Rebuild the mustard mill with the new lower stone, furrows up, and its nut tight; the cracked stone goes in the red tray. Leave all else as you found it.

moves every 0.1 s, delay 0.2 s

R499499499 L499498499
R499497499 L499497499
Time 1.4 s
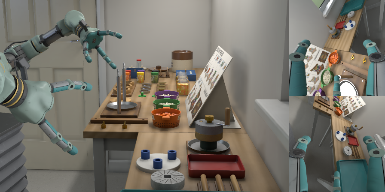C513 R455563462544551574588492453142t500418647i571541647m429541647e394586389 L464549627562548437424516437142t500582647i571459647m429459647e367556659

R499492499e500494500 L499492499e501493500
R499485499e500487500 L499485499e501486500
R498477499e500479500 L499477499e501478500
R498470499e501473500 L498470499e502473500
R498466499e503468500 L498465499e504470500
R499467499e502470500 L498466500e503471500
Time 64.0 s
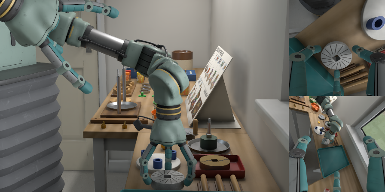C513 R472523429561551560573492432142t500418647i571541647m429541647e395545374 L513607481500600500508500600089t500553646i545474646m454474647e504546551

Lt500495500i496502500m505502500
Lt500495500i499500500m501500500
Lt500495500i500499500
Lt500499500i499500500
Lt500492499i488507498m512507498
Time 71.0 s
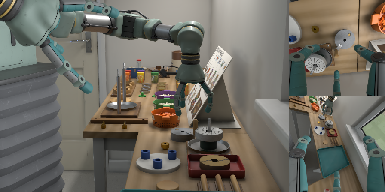C513 R472523429561552560573492432142t500418647i571541647m429541647e395545374 L535588573500600500466500594100t500558647i550471647m450471647e482522619

L494509509
L497507504
L498504501500499500500
hold
hold
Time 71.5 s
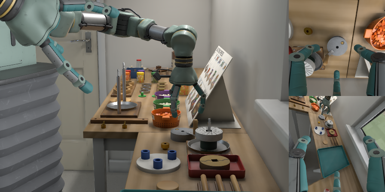C513 R472523429561552560573492432142t500418647i571541647m429541647e395545374 L531591580500600500453500588100t500558647i550471647m450471647e477520624

hold
hold
L498509500500501500500t500499500i499500500m501501500
L498520500500502500500t500495500i494503500m506504500
L498535500t500499500i499500500m500501500
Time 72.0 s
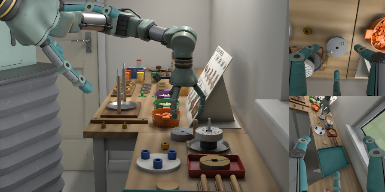C513 R472522429561552560573492432142t500418647i571541647m429541647e395545374 L531592580500600500453500588100t500558647i550471647m450471647e477521624

L498543500500502500500m499500500
L499542500m498499500
L499535500t500497500i496502500m504502500
L499524500t500495500i496502500
L498515500i496502500
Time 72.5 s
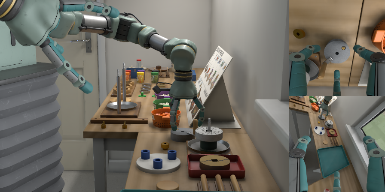C513 R472523429561552560573492432142t500418647i571541647m429541647e395545374 L531604580499600500455500589096t500556647i549472647m451472647e478525622

L498508500t500496500i496503500m504502500
Li496503500m504502500
L499501500t500496500i496503500m504502500
Lt500495500i496502500m500499500
Lt500495500i496502500m499500500
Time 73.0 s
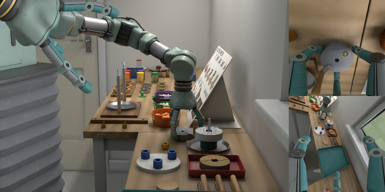C513 R472522429561552560573492432142t500418647i571541647m429541647e395545374 L531612581500600500455500589084t500551647i543475647m456475647e478528621

Lt500499500i500500499
Lt500492499i489506498m512507499
Lt500483497i478513495m523513496
L499495499t500476494i470518490m531518491
L499488498
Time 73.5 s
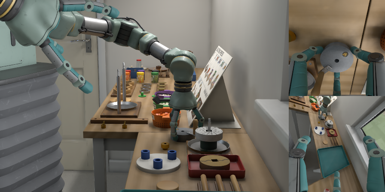C513 R472522429561552560573492432142t500418647i571541647m429541647e395545374 L531612581500600500455500589080t500547647i541476646m457475647e478528621

L501476494500499500500m529516491
L505461488500497499500i471516491
L510450478500494499500
L515442467500492499500t500478495
L520443457500490500500e528495474
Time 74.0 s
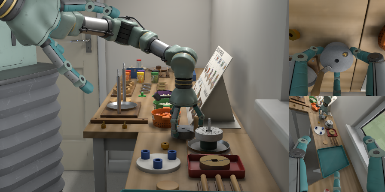C513 R473522429561552560573492432142t500418647i571541647m429541647e395545374 L532606579500600500454500589076t500545646i540477646m458476647e479526621

L523446450500489500500
L526451447500487500500
L527455444500487500500
L525464447500487500500
L521478453500489500500
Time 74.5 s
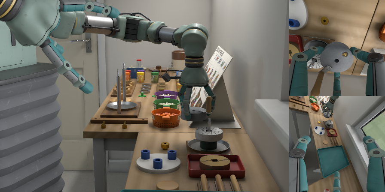C513 R473523429561552560573492432142t500418647i571541647m429541647e395545374 L540586562500600500442500581076t500545646i540477646m458476647e491524609

L515492465500491499500
L508503478
L504506489
L500505496
hold
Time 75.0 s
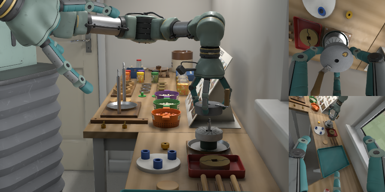C513 R473523429561552560573492432142t500418647i571541647m429541647e395545374 L548581547500600500432500573076t500545646i540477646m458476647e498525597

hold
hold
hold
L498501500
L498505500
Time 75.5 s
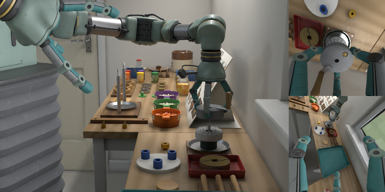C513 R472523429561552560573492432142t500418647i571541647m429541647e395545374 L548582546500600500431500573076t500545646i540477646m458476647e498526597

L498511500i472517491m530515491
L498514500
L498517500
L498518500
L498517500
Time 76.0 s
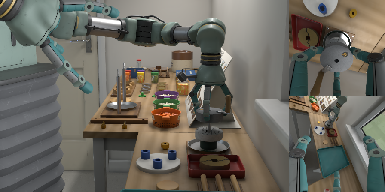C513 R472523429561552560573492432142t500418647i571541647m429541647e395545374 L548585546500600500431500573076t500545646i540478646m459476647e498527597

L499514499
L499511499
L499507499
L498504500
hold
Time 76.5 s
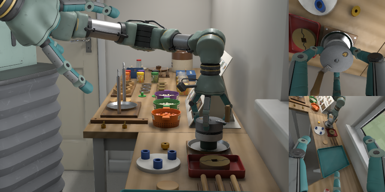C513 R472523429561552560573492432142t500418647i571541647m429541647e395545374 L548592546500600500431500573076t500545646i540478646m459476647e498531596

hold
hold
hold
hold
L499498500500500500500t500489498i484508497m515509497
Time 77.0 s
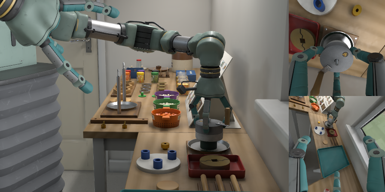C513 R472523429561552560573492432142t500418647i571541647m429541647e395545374 L548594546500600500431500573076t500545646i540478646m459476647e498532596

Lt500501500i500500501m500500501
L499497500t500502500i501499500m499499500
L498495500t500502500i502499500m498498500
L497486500500501500500t500503500i503499500m497498500
L495476501500503500500t500501500i501500500m500499500
